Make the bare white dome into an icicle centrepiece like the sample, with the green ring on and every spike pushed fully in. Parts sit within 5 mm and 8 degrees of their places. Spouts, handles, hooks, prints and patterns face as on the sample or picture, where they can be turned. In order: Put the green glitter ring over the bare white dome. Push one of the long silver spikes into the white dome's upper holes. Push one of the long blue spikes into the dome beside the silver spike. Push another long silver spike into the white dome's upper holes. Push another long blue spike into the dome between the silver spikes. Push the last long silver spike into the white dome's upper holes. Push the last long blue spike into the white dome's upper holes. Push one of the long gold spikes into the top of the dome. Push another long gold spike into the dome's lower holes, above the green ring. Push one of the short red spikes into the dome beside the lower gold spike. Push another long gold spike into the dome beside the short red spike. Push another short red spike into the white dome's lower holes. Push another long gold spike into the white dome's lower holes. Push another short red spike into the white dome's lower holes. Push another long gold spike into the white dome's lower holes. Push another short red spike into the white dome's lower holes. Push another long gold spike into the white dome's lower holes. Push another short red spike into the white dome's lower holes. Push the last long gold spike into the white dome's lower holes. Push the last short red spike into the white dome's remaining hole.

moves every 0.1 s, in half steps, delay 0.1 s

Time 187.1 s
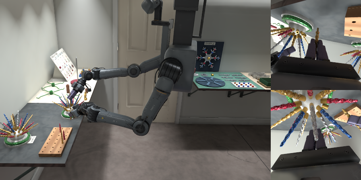C523 R382675614444569454564500423009e500627645 L394687583432546557442514420010e514671521

L515496540528510524500
L513492532528512524500
L512490528528512524500
L511486520526512525500
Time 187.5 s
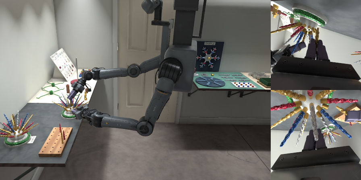C523 R382675614444569454564501423009e500627645 L396686591431519570432518429010e517672523

L510488516526510523500
L505492511520508516500
L500498508512506510500
L499500504
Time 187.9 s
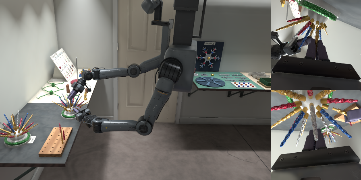C523 R382675614444569454564501423009e500627645 L397684595435497576425519437010e514671524

hold
hold
R506504499 L501506504
L498510509
